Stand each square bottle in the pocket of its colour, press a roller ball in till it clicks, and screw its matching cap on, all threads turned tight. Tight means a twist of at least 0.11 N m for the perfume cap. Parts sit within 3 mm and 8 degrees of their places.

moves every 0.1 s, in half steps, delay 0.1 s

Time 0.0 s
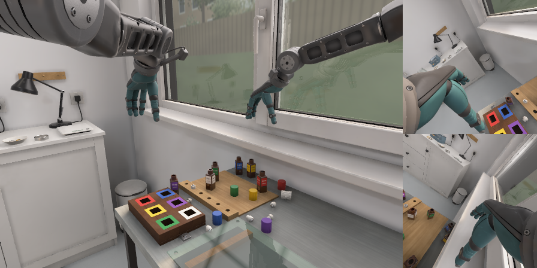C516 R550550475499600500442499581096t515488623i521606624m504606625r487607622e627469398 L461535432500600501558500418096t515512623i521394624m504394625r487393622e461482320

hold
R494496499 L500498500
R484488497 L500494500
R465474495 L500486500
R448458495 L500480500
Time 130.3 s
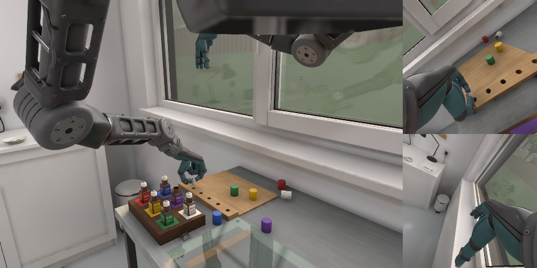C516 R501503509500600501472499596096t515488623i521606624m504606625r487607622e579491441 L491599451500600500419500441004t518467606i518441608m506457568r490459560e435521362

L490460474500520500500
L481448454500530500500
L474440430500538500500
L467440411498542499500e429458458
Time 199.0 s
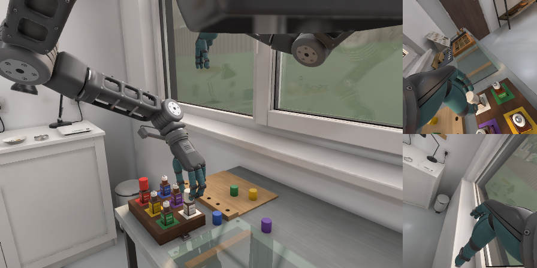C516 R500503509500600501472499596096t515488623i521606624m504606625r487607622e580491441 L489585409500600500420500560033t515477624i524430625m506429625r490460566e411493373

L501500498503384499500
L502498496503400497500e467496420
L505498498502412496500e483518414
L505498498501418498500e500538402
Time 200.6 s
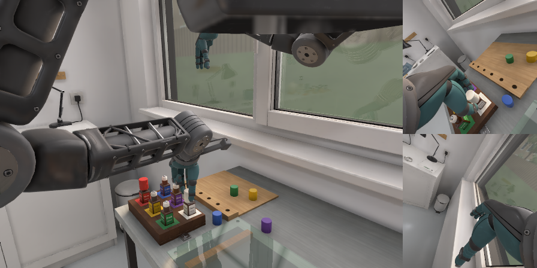C516 R501503509500600501472499596096t515488623i521606624m504606625r487607622e579491441 L489585408501600500533500406033t515477624i524430625m506429625r490460566e439523314

L499502497499500502500
hold
L502500501
hold
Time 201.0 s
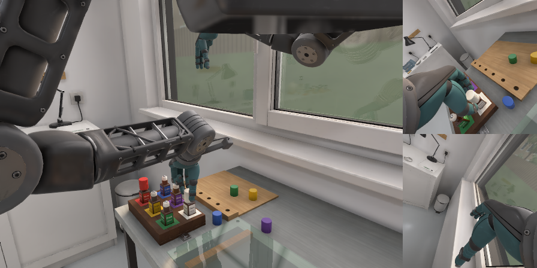C516 R501503509500600501472499596096t515488623i521606624m504606625r487607622e579491441 L489585408500600500535500406033t515477624i524430625m506429625r490460566e440524314

hold
L503500503t500499500i500501500m500502500
L505498504t500496500i500504500m500505500
L503498503
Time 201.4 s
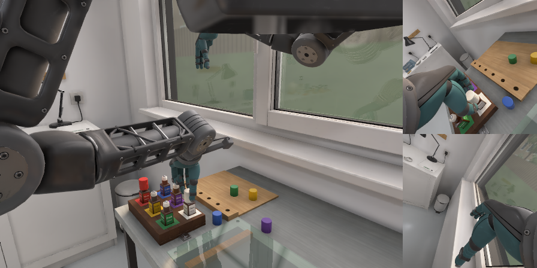C516 R501503509500600501472499596096t515488623i521606624m504606625r487607622e579491441 L490585408500600500535500406030t515476624i524431625m506431625r490460566e441524314

Li500504500m500505500
Lt500497500i500504500m500505500
L500500500502504501500i500504500
L500500500502524501500t500497500m500502500
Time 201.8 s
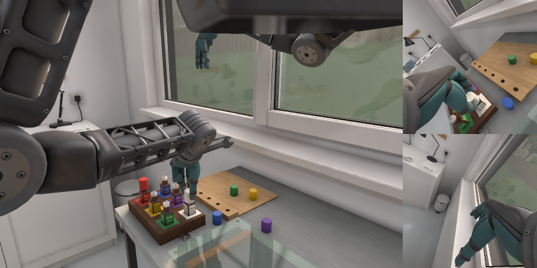C516 R501503509500600501472499596096t515488623i521606624m504606625r487607622e579491441 L490585409500600500535500406023t515473624i524435625m506436625r490460566e441524314

L500500500500552500500t500493498i499503499m500504498
L497502501498584499500t502479493i498508497m499510495r500500497
L499502502501606498500t503469488i498514495m499515493e375430561
L497500501501610498500t503465485i498516494m499518492
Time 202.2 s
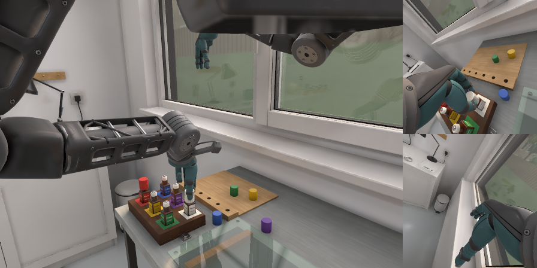C516 R501503509500600501472499596096t515488623i521606624m504606625r487607622e580491441 L490585409500600500482500402017t516470623i523438625m506437625r490460564e423515321

L496500500498606499500t504462482i498519492m500520490r500500497
L500500500498596499500t504459477i497521490m499522488
L499500502499586497500t504458476i496522490m498523487r500500497
L498500499499580497500t504462481i495517493m495520490r500499497
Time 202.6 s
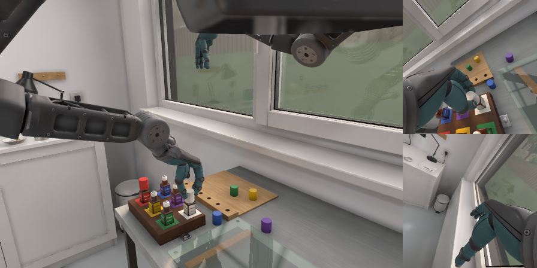C516 R500503509500600501472499596096t515488623i521606624m504606625r487607622e579491441 L490585408500600500424500435016t514470623i526440624m511437625r490460561e407502340

L497498501499580497500t505469486i496512495m495517492
L501498503501580498500t505477491i498509497m497514494r500499497
L501498503500580500500t504483494i498506498m496511495e504478576
L503500499498586499500t503488497i498504499m498508497r500499498
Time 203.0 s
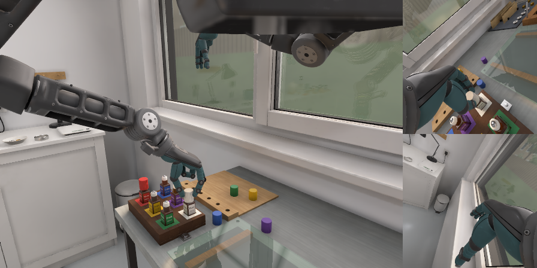C516 R500503509500600501472499596096t515488623i521606624m504606625r487607622e579491441 L489585409500600501402501479017t515470623i524438624m507437625r490459558e405495352

L502500501497600501500t501488496i498506498m499509496
L502500501498612499500t501479493i498511497m500512495r500499499
L503500503500620500500t502467485i498517494m499517492r500499500
L502500501500622500500t503460479i497521491m499521489e562506597
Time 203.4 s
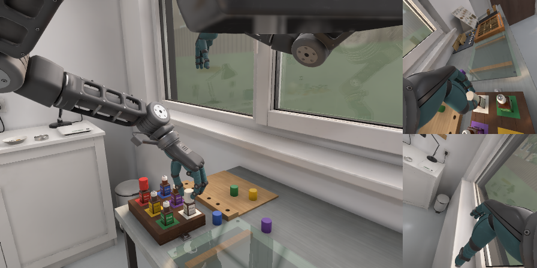C516 R501503509500600501472499596096t515488623i521606624m504606625r487607622e579491441 L489586409501600501412500548018t518470623i523437625m506438625r490458556e410496367

L502498501499624502500t503460479i497521491
L501498503499624502500t502460479i497523491m500522489
L504500502499624502500t502461480i498522491e572494580
L502500501501624503500t501465483i497520492m500520490
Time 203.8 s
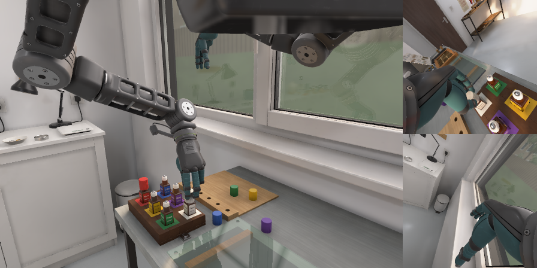C516 R501503509500600501472499596096t515488623i521606624m504606625r487607622e579491441 L489586409502600500490500600014t517468623i527440624m505438625r490457556e426496389

L501500503501624503500t500471488i495513495m501517492r500500499e565474570
L501500503501614503500t499479492i495508497m502514494
L503500503501590503500t497487496i497505498m503509496
L502500501501558503500t497491498i498503499m501508497
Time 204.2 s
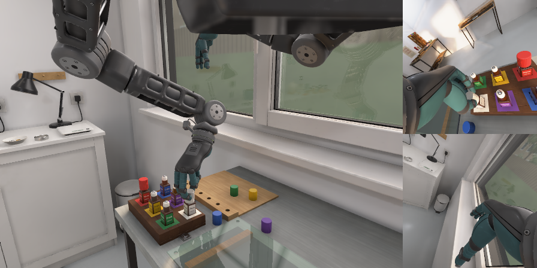C516 R501503509500600501472499596096t515488623i521606624m504606625r487607622e579491441 L489586409501600500563500578016t517469623i525439625m505437625r490457555e437492400

L502500501502528501500t496494499i498502500m501507498
Lt497493498
L502500501t497491497i499503499m500508497
L502500501500500500500t498488496m500509496
L502500501500508500500i499504498m500510496
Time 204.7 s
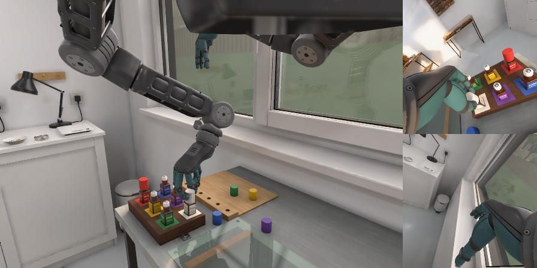C516 R500503509500600501472499596096t515488623i521606624m504606625r487607622e579491441 L489586409500600500572500570018t516471624i524439625m506437626r490457555e439491401

L502500501500524500500t498483495i499506498m500512495r500500501
L502500501500538500500t500474490i498511496m499516492
L503500499500544500500t501468486i498514495m499519491e515484515
L501500498500538500500t500469487i498513495
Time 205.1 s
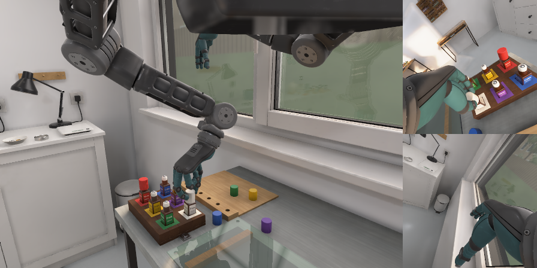C516 R501503509500600501472499596096t515488623i521606624m504606625r487607622e579491441 L489586409500600500583500555016t517470624i524440624m506437625r490457556e441489403

hold
L500500500500506500500t497472488i497512496m500518492
Lt496475490i497510496m500515493r500500499
Lt495480493i498507498m500513495
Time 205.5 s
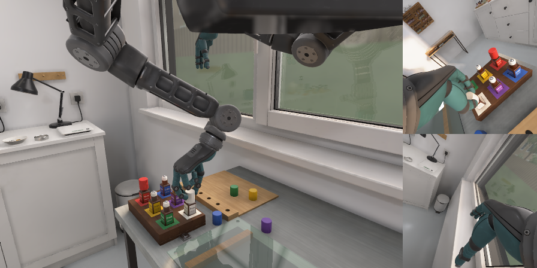C516 R500503509500600501472499596096t515488623i521606624m504606625r487607622e580491441 L489586409500600500590500544016t518469624i524440624m507437625r490457556e442488404

Lt497488496i499505498m499508497
Lt500498500i500501500m500502500r500500501
L500496500t500501500i500499500m500499500r500500501
L500482500t500503500i500497500m500496500
L499468502501490498500t499507499i500492500m500492499r500501502
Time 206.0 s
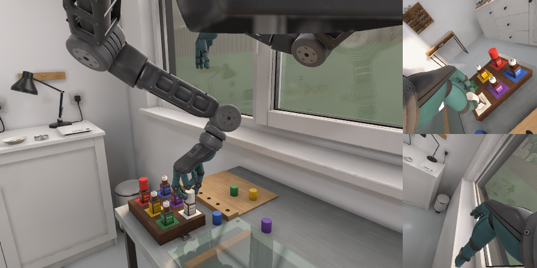C516 R501503509500600501472499596096t515488623i521606624m504606625r487607622e580491441 L489585409500600500590500544020t518472624i524438625m506436626r490457556e441488404

L497460503497470497500t498510500i500489500m500489499r500501505
L491460505493446495500t498507500m500493499r500501505
L489466506491424492500m500497500r500501506
L484474506491410490500t498500500r500501505
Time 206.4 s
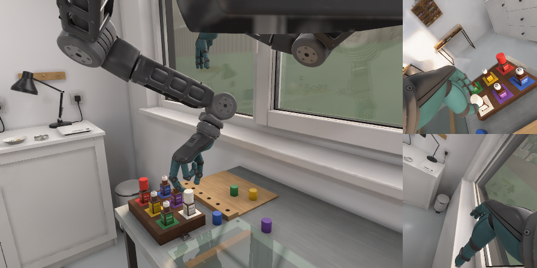C516 R501503509500600501472499596096t515488623i521606624m504606625r487607622e580491441 L489577409503600498575499566039t517480624i524428625m506426625r490458561e433486400

L481482505490406487500r500501504e434502451
L480484506494406484500m500501500e429498443
L478486506497406481500e423498427
L477488503500404480500e420498413
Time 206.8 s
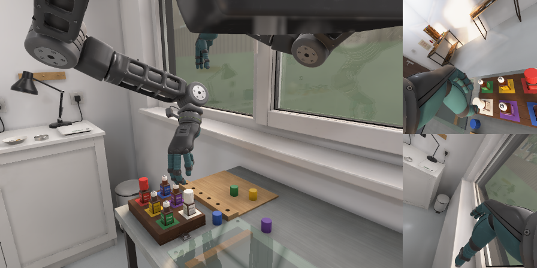C516 R501503509500600501472499596096t515488623i521606624m504606625r487607622e580491441 L486574411513599497526499597039t515480624i524427625m506426625r490459566e423486393

L477490503503404479500e423494403
L476490505504404480500e430490397
L477492503508404482500
L479496504511404485500
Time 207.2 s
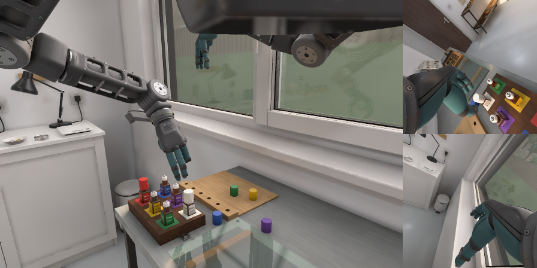C516 R501503509500600501472499596096t515488623i521606624m504606625r487607622e580491441 L481571412524596514450500587038t515480624i524427625m506427625r490459566e404484368

L479498502514404489500
L482498505512408492500
L485498504511420494500e477472433
L489500506510430498500e485476454
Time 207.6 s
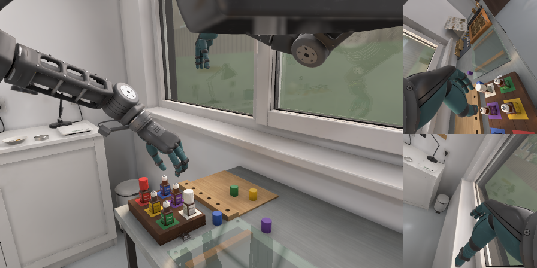C516 R500503509500600500472499596096t515488623i521606624m504606625r487607622e579491441 L476570414514593535407500537038t515480624i524427625m506427625r490459566e397480349

L489500506507436499500e491486461
L493500506503442497500e499508458
L493500506503448499500e506526452
L493502506502448501500e512536448
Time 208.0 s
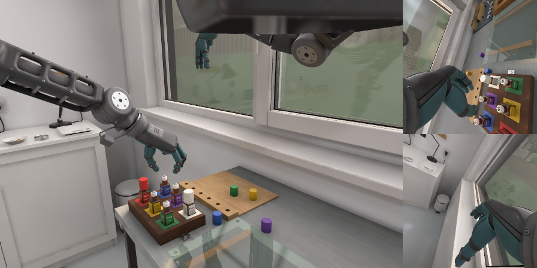C516 R500503509500600501472499596096t515488623i521606624m504606625r487607622e579491441 L474570416500591542400500499038t515480624i524427625m506427625r490459566e395479343

L490502507500444500500e517540451
L489502510498438499500
L485504513498434499500
L485504515499424497500
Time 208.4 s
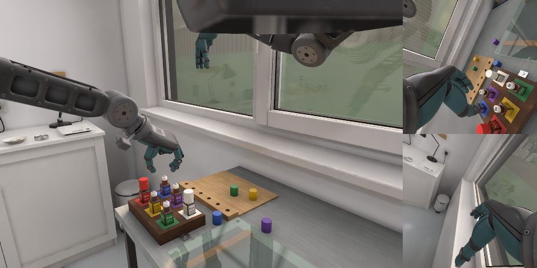C516 R500503509500600501472499596096t515488623i521606624m504606625r487607622e579491441 L471570417482591536411500455038t515480624i524427625m506427625r490459566e400490331

L481504518495412496500
L480506520494404493500
L477506523494402489500
L476508520495402487500
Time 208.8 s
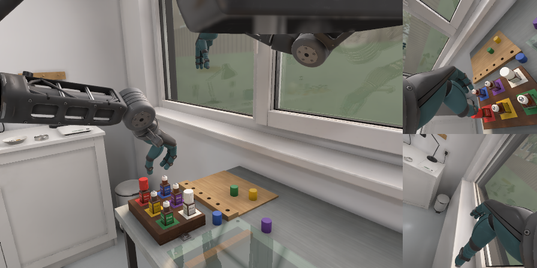C516 R501503509500600501472499596096t515488623i521606624m504606625r487607622e580491441 L467571420470593520446500416038t515480624i524427625m506427625r490459566e408501327

L475508517496402483500
L478510516499402482500e579572509
L478512516504402482500e581566514
L478512515505402483500e587560516
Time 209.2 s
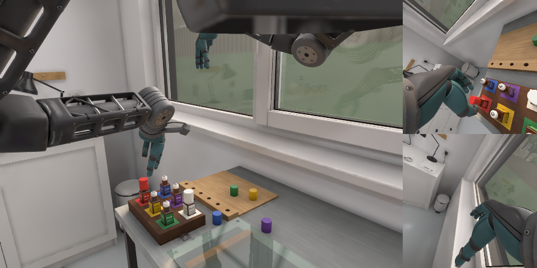C516 R501503509500600501472499596096t515488623i521606624m504606625r487607622e579491441 L462573423476597497512500401038t515480624i524427625m506427625r490459566e423516326

L480512511509402484500e590552518
L483514510513408486500
L483516510514416489500
L483524508514436489500
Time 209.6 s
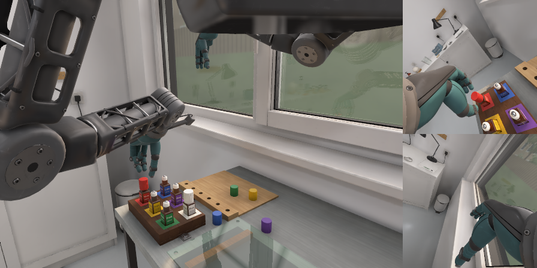C516 R501503509500600501472499596096t515488623i521606624m504606625r487607622e579491441 L457576425494600493577500437038t515480624i524427625m506427625r490459566e444529329

L486532507512460492500
L490534502511482496500
L497530503
L502520501
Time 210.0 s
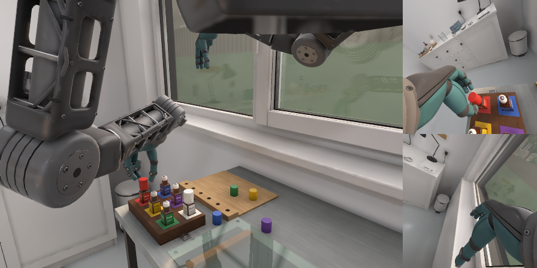C516 R501503509500600501472499596096t515488623i521606624m504606625r487607622e579491441 L455582427500600500591500459038t515480624i524427625m506427625r490459566e449530329

L502510501
L502502501500500500500
L500500500
hold
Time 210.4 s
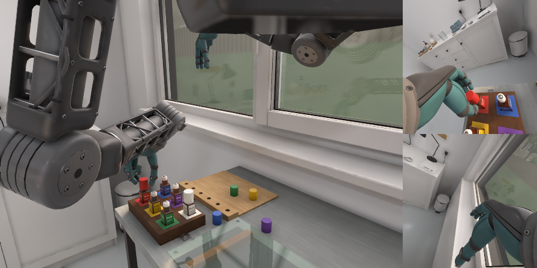C516 R501503509500600501472499596096t515488623i521606624m504606625r487607622e579491441 L455584427500600500591500459038t515480624i524427625m506427625r490459566e450531329

hold
L499498502t500494500i500506500m500507500
Lt500496500i499502501m500502500
Lt502479495i499509498m499509497r500500498
Lt500497500i500504500m500505500r500500501
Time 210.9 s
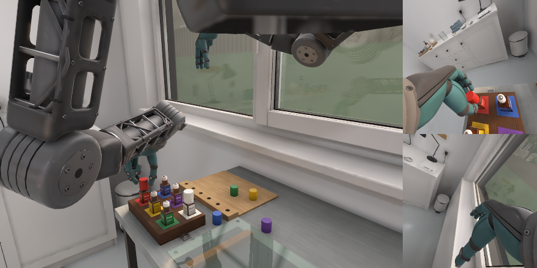C516 R501503509500600501472499596096t515488623i521606624m504606625r487607622e579491441 L455584427500600500591500459031t515476624i524430625m506431625r490459566e449531329

Lt500499501i500504500m500503501r500500501
L499500502500504500500t500495499i500503500m500503499r500500501
L499500502500524500500t503471489i498512496m499511495r500500497e467490490
L500500500500548500500t504466484i498515494m499515492
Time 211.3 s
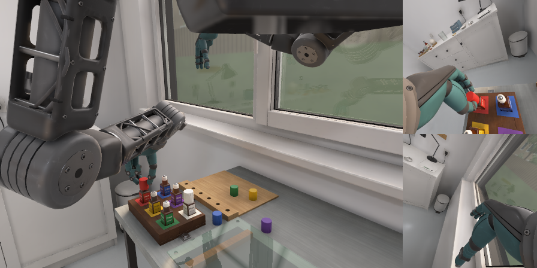C516 R501503509500600501472499596096t515488623i521606624m504606625r487607622e579491441 L455584427500600500590500457020t516470624i524435625m506434625r490459566e447530328

L496500498500578500500t503469486r500500497
L498500499500602500500t503467484i497520493m500520492r500500497e383434468
L498500499500614500500t503463480i497523491m500522490
L498500499500616500500t504459476i497525490m500524489r500500497
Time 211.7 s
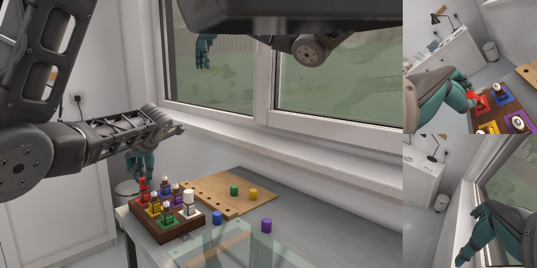C516 R501503509500600501472499596096t515488623i521606624m504606625r487607622e579491441 L455584427500600500559500419016t517466623i523435624m505435624r490459562e433523324

L501502498501612498500t504457474i497525489m500523488r500499497
L501502498499606497500t503458475i495523490
L498502499499592497500t502462478i492518492m500521489r500499497
L497500501499578497500t502468484i492513495m498519491
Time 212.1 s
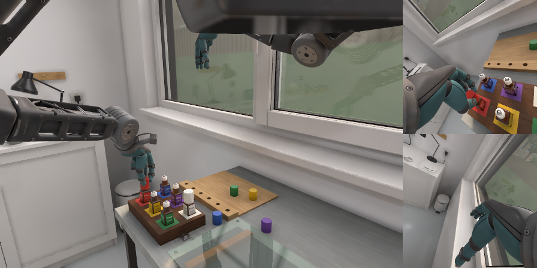C516 R500503509500600501472499596096t515488623i521606624m504606625r487607622e580491441 L455584427499600500484500401014t516466623i529440623m507434625r490459559e410504328

L498502499501568498500t504473489i496511496m498517493r500499498
L497502501501564498500t505477491i497510497m498516494e470450559
L497502501498562499500t505479492i497509497m499515494r500499499
L497502503498562499500t504480492i497509497m499516493
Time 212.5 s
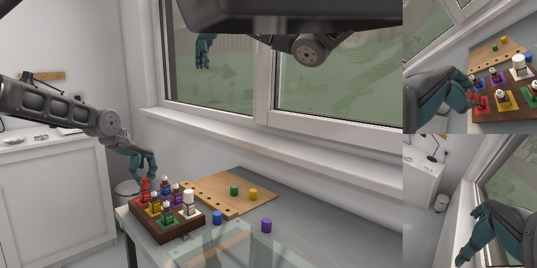C516 R500503509500600501472499596096t515488623i521606624m504606625r487607622e579491441 L455584426500600501438501422016t514466623i525439624m506433625r490458556e401492339

L500502500498562499500t503477490i497511496m500517492
L500502500500572500500t502471487i496514494m501519491
L501500503500590500500t502464481i496519492m500521489
L501500503500606500500t503460477i496521491m500524488
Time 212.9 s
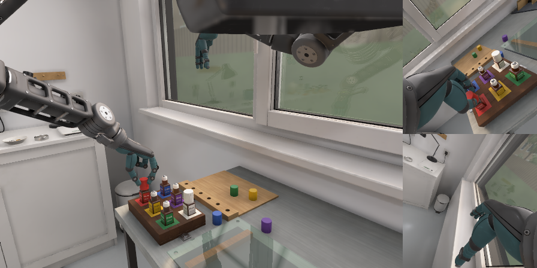C516 R501503509500600501472499596096t515488623i521606624m504606625r487607622e579491441 L454584426500600501407500464016t518467623i524438624m506435625r490457556e402493350

L501500503500614500500t503459476i496521491m500524487
L501500503500616500500t502461477i496522490m504523487e540516594
L503500503498616499500t499464480m506522488
L500500504499616502500t497466481i498523490m504522488
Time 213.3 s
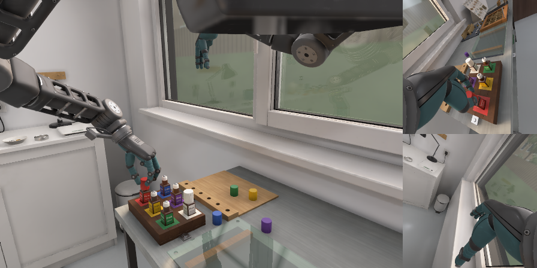C516 R501503509500600501472499596096t515488623i521606624m504606625r487607622e579491441 L454585426501600501409500541012t522464622i522437624m502437624r490457556e410496367

L501500503499618502500t494467483i499520492m502519491
L502502501499618502500t493470485i498516494m501516492e542488578
L501502503498616504500t492475489i496511496m500514494
L499502502500604504500t493481492i497507497m500512495
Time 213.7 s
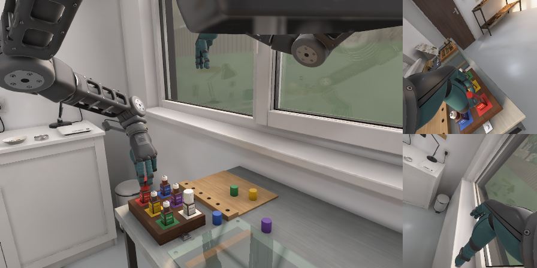C516 R500503509500600501472499596096t515488623i521606624m504606625r487607622e579491441 L454584427502600501468500595014t517466623i524440624m507434625r490457556e419495382

L502502501499582502500t496485494i498505498m500511495
L502502501499554502500t499484494m499514494e514490523
L502502501501526503500t502476490i499507497m499518492
Lt504467485i498512496m498522490
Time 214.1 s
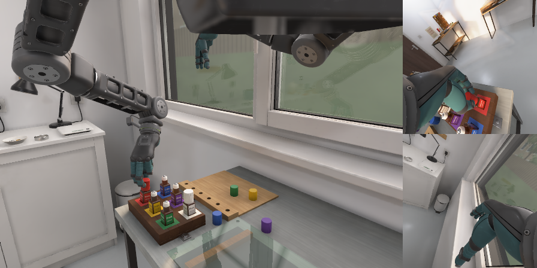C516 R500503509500600501472499596096t515488623i521606624m504606625r487607622e579491441 L455585427501600500519500598016t512467623i523440623m507433625r490457556e422493386

Lt504468485i499511496
L500500500500500500500t506463481i498513495m498524489
Lt507459477i498515494m499526487
hold
